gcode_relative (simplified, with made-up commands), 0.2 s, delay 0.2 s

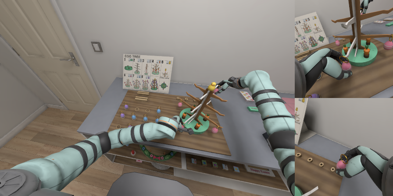R 670 -346 160, 0 41 -91, 99 -15 -6, 22, tips 12 21 104, 21 55 105, 6 56 105. L 407 -118 91, 1 -50 -87, -100 -4 2, 24, tips 13 -21 104, 20 -57 105, 6 -57 105. Base. Head 10 41. Camera 114 12 584, 70 13 -70, 17 -99 -1

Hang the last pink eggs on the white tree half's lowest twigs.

T1 G91 G1 X-20.8 Y15.3 Z-19.8 A1.2 B-0.6 C-2.6 S7.1
T2 G91 G1 X-0.4 Y0.2 Z0.2 A0.0 B0.0 C0.0 S8.9
